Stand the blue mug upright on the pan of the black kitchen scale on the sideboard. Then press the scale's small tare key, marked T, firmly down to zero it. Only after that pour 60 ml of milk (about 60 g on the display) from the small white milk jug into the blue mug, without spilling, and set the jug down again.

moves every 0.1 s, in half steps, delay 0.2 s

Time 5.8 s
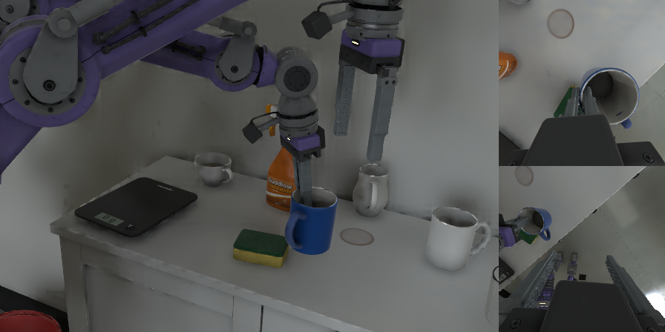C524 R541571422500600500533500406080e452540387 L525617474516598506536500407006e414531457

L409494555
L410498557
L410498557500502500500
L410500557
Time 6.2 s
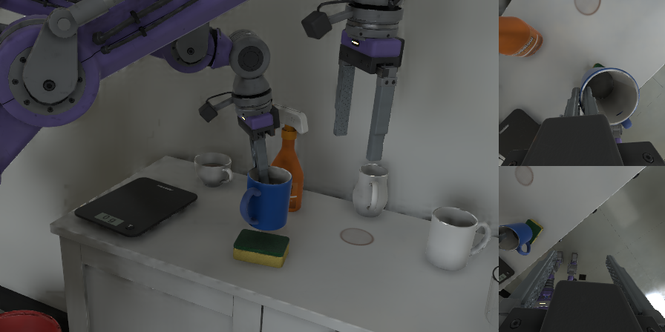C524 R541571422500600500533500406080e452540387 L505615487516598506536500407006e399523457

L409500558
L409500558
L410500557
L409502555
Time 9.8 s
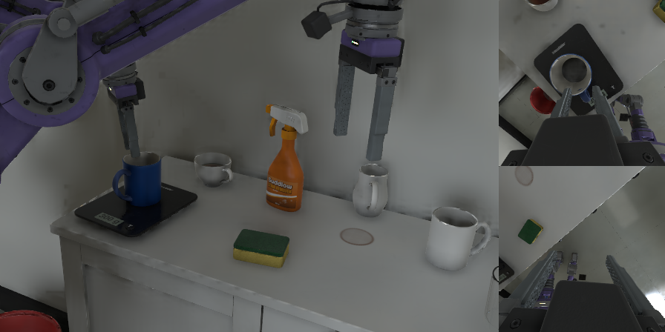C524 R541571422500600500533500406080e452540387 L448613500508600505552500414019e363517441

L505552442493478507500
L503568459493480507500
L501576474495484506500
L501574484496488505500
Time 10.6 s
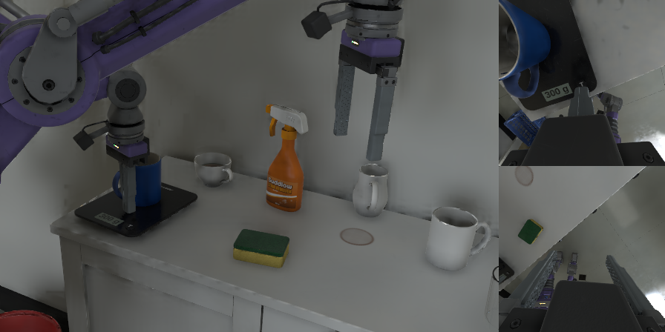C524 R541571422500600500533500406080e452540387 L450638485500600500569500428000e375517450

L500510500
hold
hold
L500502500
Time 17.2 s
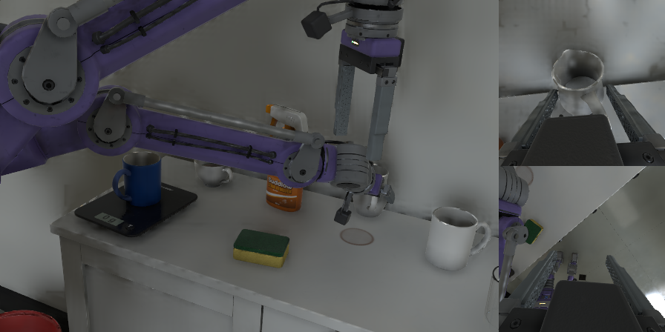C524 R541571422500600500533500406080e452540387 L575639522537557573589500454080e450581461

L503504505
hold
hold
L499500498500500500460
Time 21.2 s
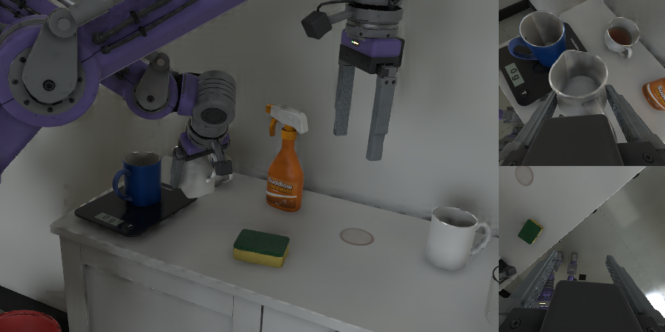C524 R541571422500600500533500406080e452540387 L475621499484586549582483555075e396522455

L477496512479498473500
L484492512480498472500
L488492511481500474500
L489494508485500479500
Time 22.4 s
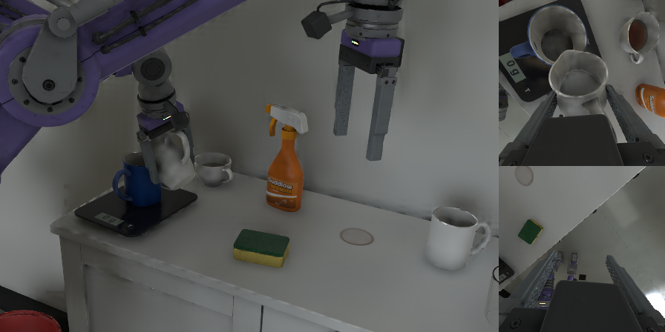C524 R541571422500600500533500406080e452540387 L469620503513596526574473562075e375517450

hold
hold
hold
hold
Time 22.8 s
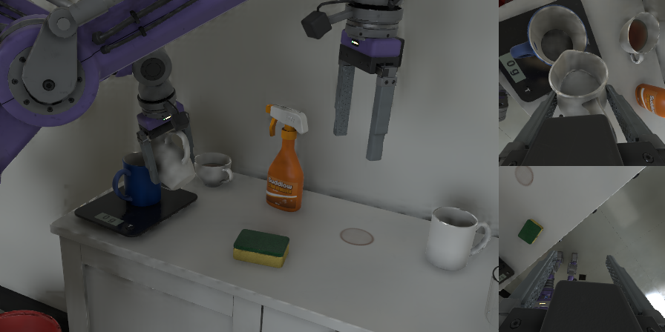C524 R541571422500600500533500406080e452540387 L469620503513596526574473562075e375517450

hold
L499494498497500495500
L499490498492500489500
L498488501488500484500
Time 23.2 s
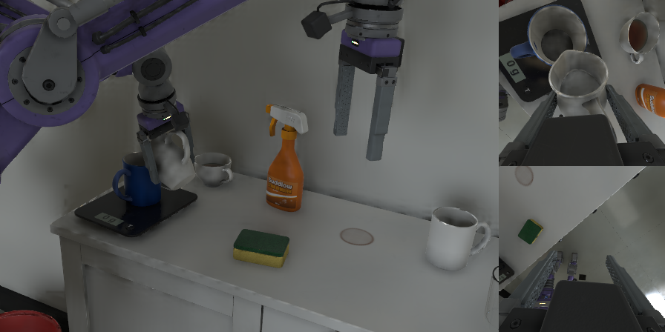C524 R541571422500600500533500406080e452540387 L469620503514596525574473562075e374517450

L498488501487500482500
L498488501487500482500
L498490501486500480500
L500490500486500480500
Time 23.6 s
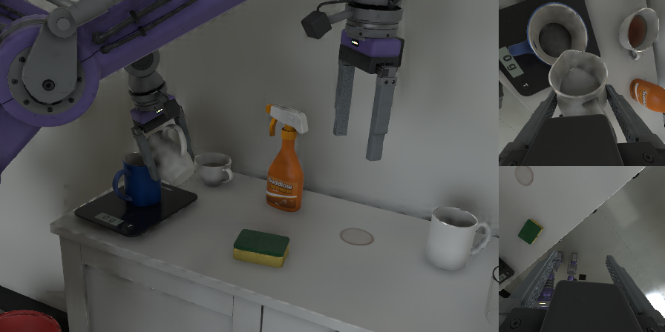C524 R541571422500600500533500406080e452540387 L468618503526595516570470565075e370517447

L499490498487500482500
L498490501490500485500
L498490501491500487500
L500490500492500489500
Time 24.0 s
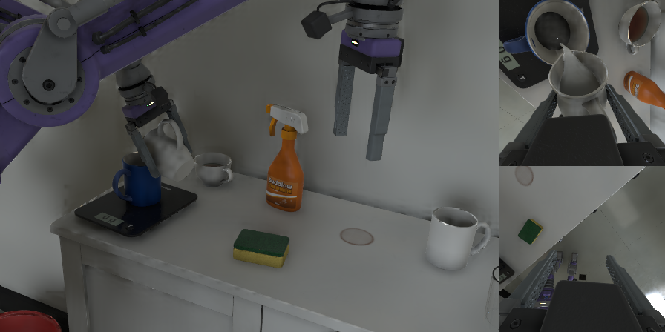C524 R541571422500600500533500406080e452540387 L468616503538592507566468568075e368517444

L498490501493500490500
L498492501495500493500
L499496498498500497500
L499498498
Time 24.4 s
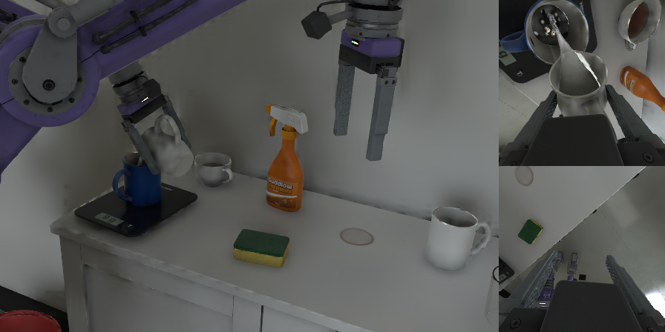C524 R541571422500600500533500406080e452540387 L468614503545589502563467570075e367517442

L500498500
hold
hold
hold
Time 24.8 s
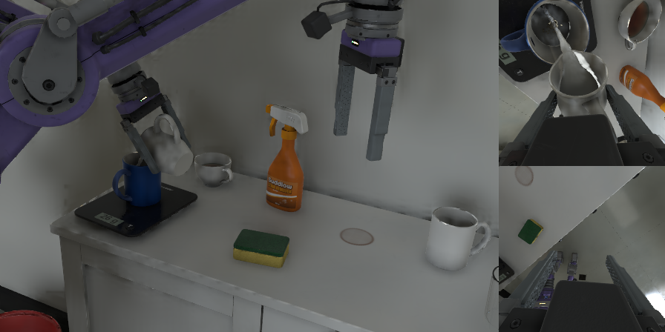C524 R541571422500600500533500406080e452540387 L468614503545589502563467570075e367517442

hold
L498496501497500495500
L498492501494500492500
hold
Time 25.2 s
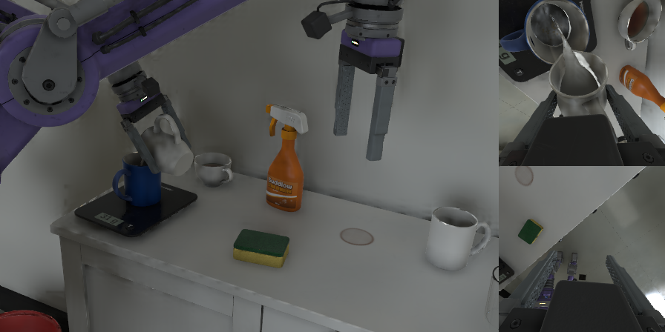C524 R541571422500600500533500406080e452540387 L468614503546589501563466570075e367517442

L499496498499500498500
hold
L500498500
hold
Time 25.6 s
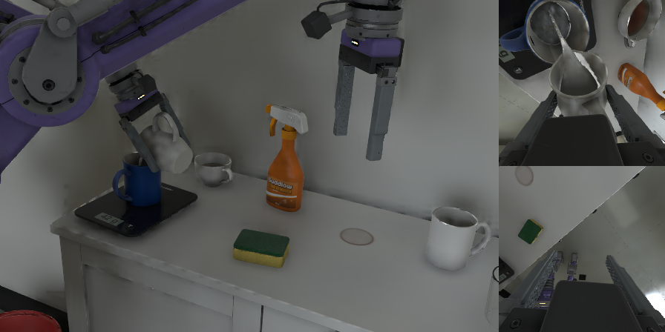C524 R541571422500600500533500406080e452540387 L468613503548587499562466571075e367517441

hold
hold
hold
hold
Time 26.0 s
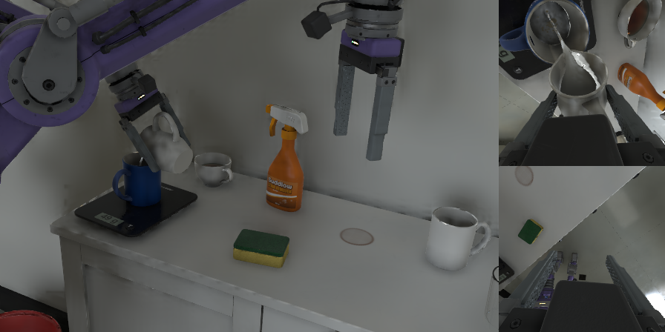C524 R541571422500600500533500406080e452540387 L468613503548588499562466571075e367517441

hold
hold
hold
hold
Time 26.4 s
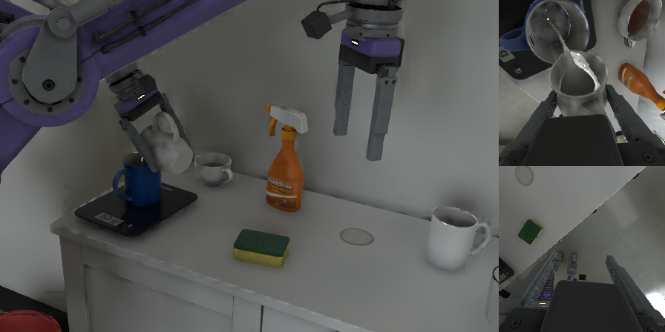C524 R541571422500600500533500406080e452540387 L468613503548588499562466571075e367517441

hold
L500498500499500498500
hold
hold
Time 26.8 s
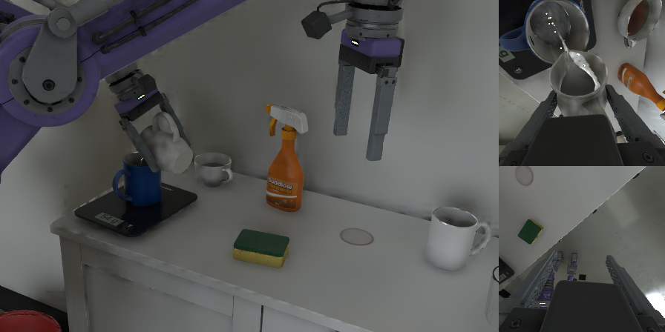C524 R541571422500600500533500406080e452540387 L468613503549587499562466571075e367517441

hold
hold
hold
hold
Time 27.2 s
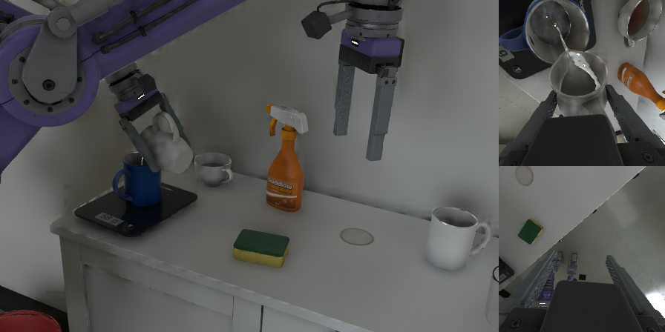C524 R541571422500600500533500406080e452540387 L468613503549587499562466571075e367517441

hold
hold
hold
L499496498498500497500
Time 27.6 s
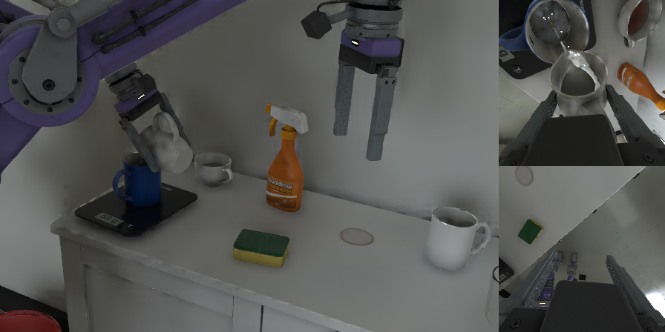C524 R541571422500600500533500406080e452540387 L468613503549587499562466571075e367517441

L498492501494500492500
L498492501494500492500
L498496501497500495500
L499502498502500503500
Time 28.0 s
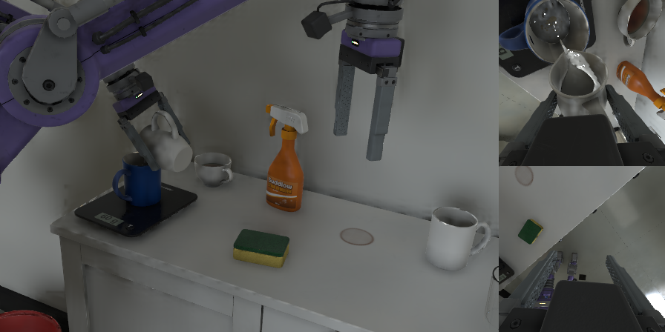C524 R541571422500600500533500406080e452540387 L468612503553585496561466572075e367517441

L502508499508500511500
L503512498513500518500
L502516499516500523500
L502512499514500520500
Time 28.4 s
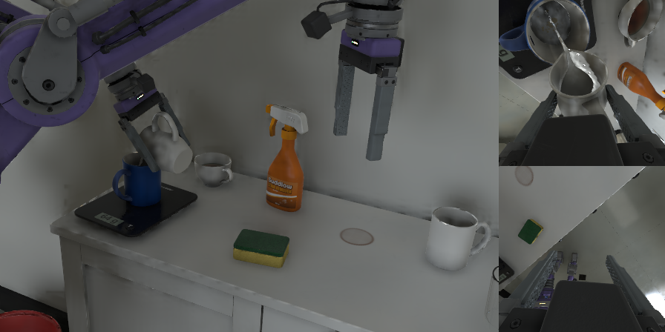C524 R541571422500600500533500406080e452540387 L468615503544590502564467570075e367517442

L500506497509500513500
L499502498505500507500
hold
hold
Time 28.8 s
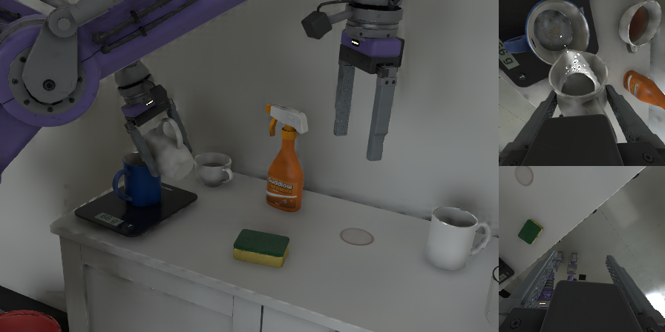C524 R541571422500600500533500406080e452540387 L468616503536593508567468568075e368517444

L500502500506500508500
L500508500513500515500
L502512499518500522500
L502512499519500526500
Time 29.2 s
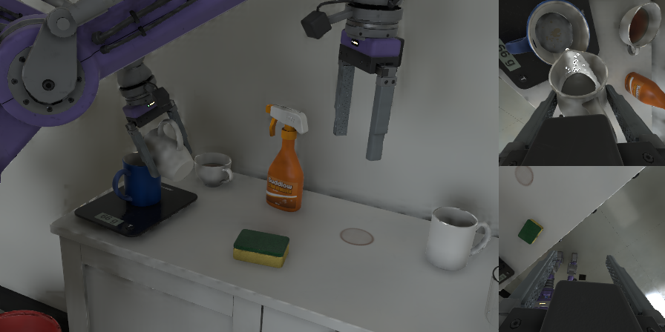C524 R541571422500600500533500406080e452540387 L468618503529595514569469566075e369517446

L502512499520500528500
L502512499519500526500
L505506494514500520500
L509502491510500515500
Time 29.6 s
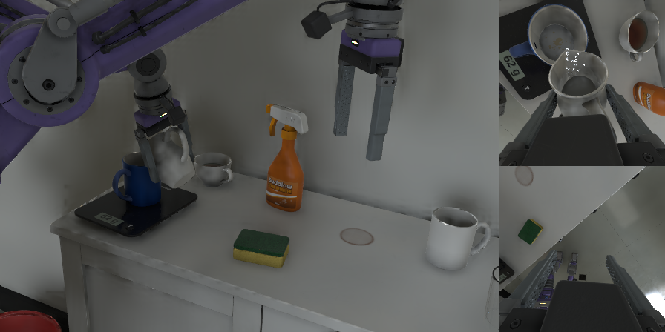C524 R541571422500600500533500406080e452540387 L469621503511596528574474562075e375517450

L510502490514500520500
L513504491519500526500
L517506490521502529500
L521506488523502528500
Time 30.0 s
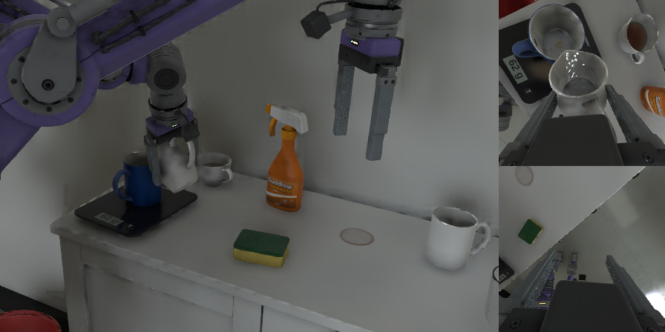C524 R541571422500600500533500406080e452540387 L471621501496592539578479559075e383518453

L531504485521504527500
L543502484519508523500
L557502487518514519500
L571504486518518514500
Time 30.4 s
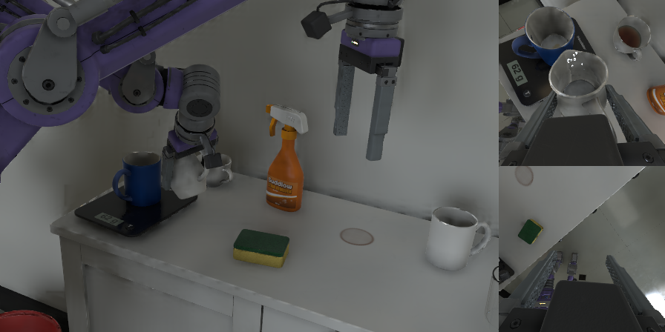C524 R541571422500600500533500406080e452540387 L478622498482584552583485553075e398523455

L586506486514522510500
L596506486512528506500
L603506490511532505500
L608506497510532503500
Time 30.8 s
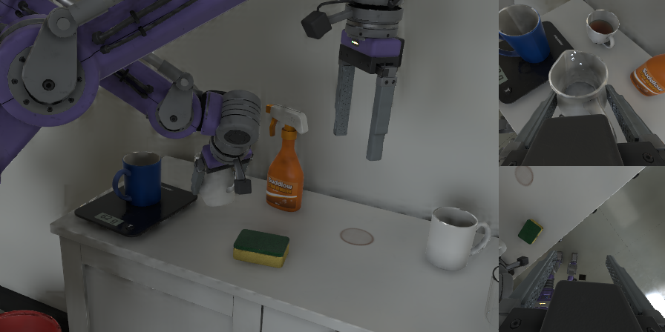C524 R541571422500600500533500406080e452540387 L495624495485576564592487537075e413530453

L607506502510532503500
L609504508510532503500
L609502515510532503500
L608502521511532505500
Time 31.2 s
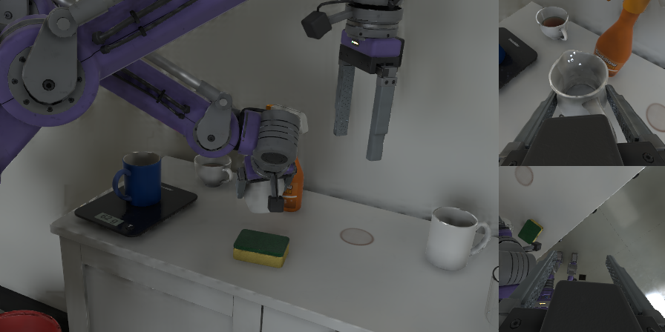C524 R541571422500600500533500406080e452540387 L519625495498570571598488514075e426539452

L604504529512532503500
L603508537511532502500
L599510545510532503500
L595510550510532503500
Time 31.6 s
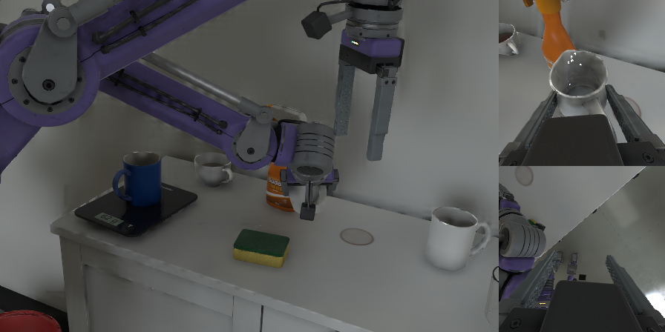C524 R541571422500600500533500406080e452540387 L544627502515564575599492487075e436551452

L588512555510532503500
L582516557510530503500
L573522554508526501500
L561526547507522500500
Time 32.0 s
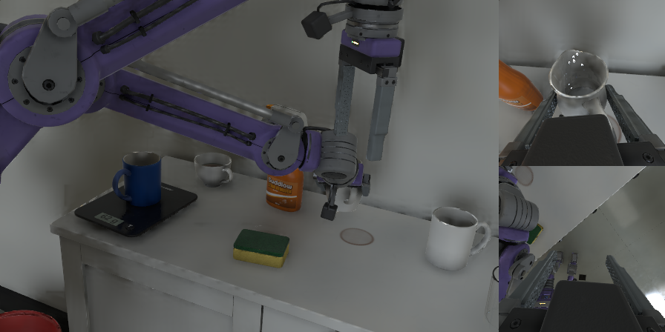C524 R541571422500600500533500406080e452540387 L563631513529560575594497465075e444564457

L547526535506518501500
L535524524503512500500
L522520514502506499500
L510518507
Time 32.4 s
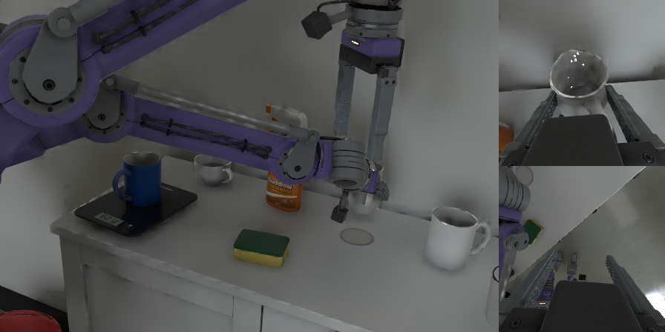C524 R541571422500600500533500406080e452540387 L572636519537558573589499455075e449576460

L504512502500502500500
L501506502
hold
hold
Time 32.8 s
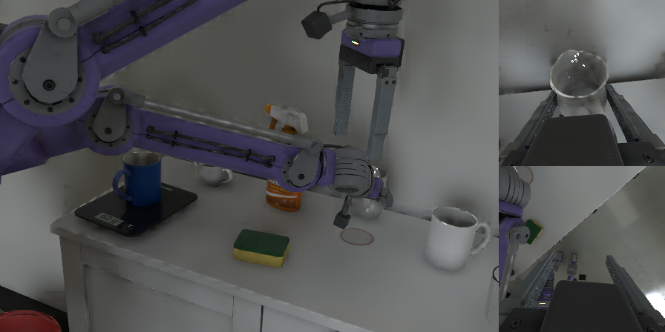C524 R541571422500600500533500406080e452540387 L574639520538557573589499454075e449579461

hold
L500500500500500500510
hold
hold
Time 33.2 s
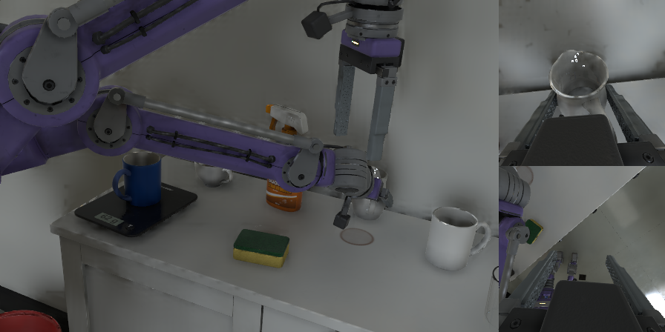C524 R541571422500600500533500406080e452540387 L574639520538557573589499454075e450579461

hold
L498498497
L494494492
L490486483
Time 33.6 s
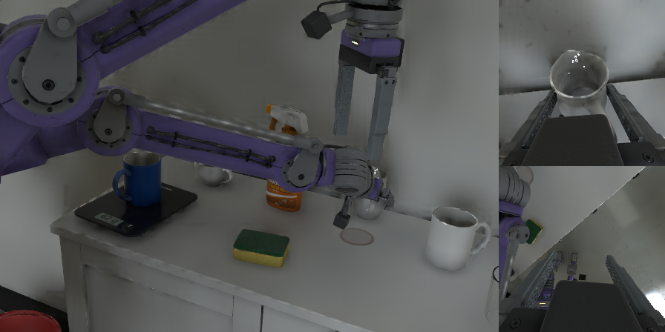C524 R541571422500600500533500406080e452540387 L574639520538557573589499454080e449579461

L485476472
L482468461
L479464453
L475460451
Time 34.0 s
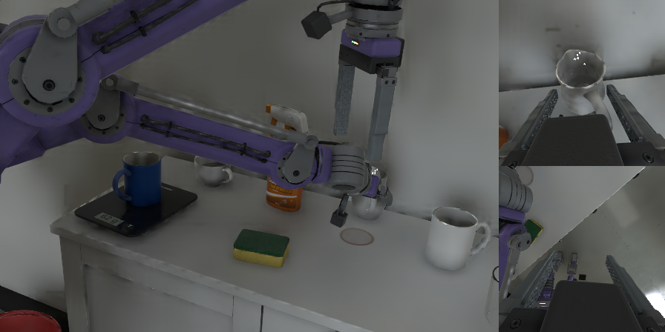C524 R541571422500600500533500406080e452540387 L571634514538557572589499454080e447571458

L475456451
L477448455
L478440459
L482438464
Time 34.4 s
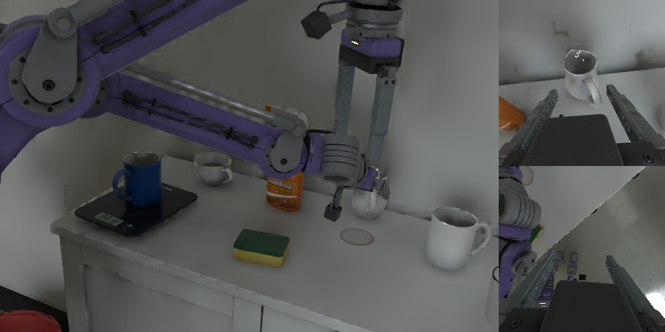C524 R541571422500600500533500406080e452540387 L565623503538557572589499454080e442559454

L485440469
L488450477
L491466484
L496482491
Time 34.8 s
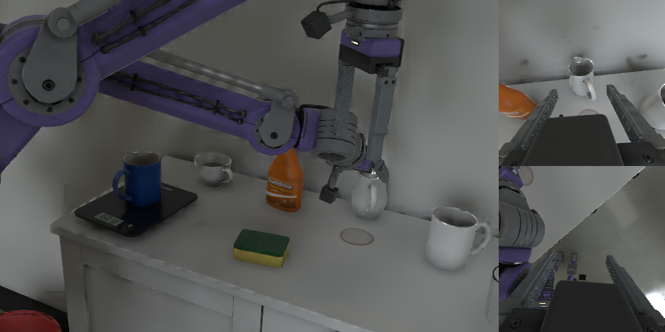C524 R541571422500600500533500406080e452540387 L562611497538557572589499454080e437551452

hold
hold
hold
hold
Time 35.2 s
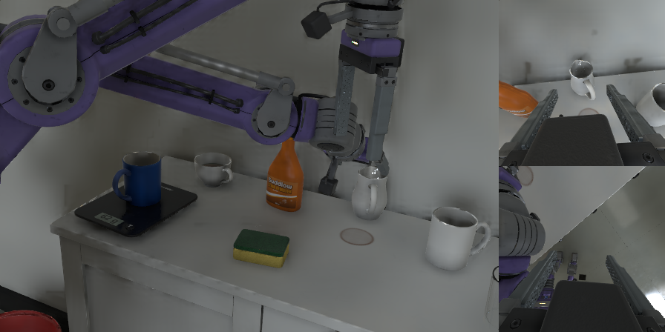C524 R541571422500600500533500406080e452540387 L561610496538557572589499454080e436550451

hold
hold
hold
hold
